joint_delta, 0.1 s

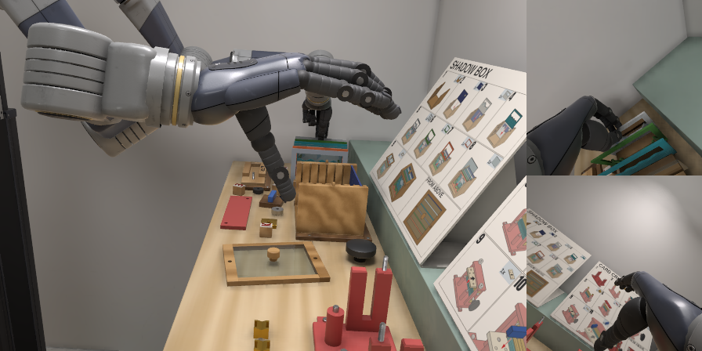R joints -4 34 73 96 48 -87 -75, 527 -403 293, 70 12 -71, 70 12 71, 96, tips 15 -12 123, 21 106 124, 4 106 125, -13 107 122, -28 104 102. L joints 22 42 -29 51 -24 -86 87, 580 415 108, 1 10 -99, -8 -99 -10, 0, tips 15 -40 124, 23 -54 125, 6 -54 125, -10 -40 60, -21 -40 54. Torso joints 721. Base. Camera 484 -836 406, -4 95 -31, 100 6 3

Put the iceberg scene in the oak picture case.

Rr500500500 L502503502519500483487500t501487496i499506498m500506497r500499498l500500498 B500500500
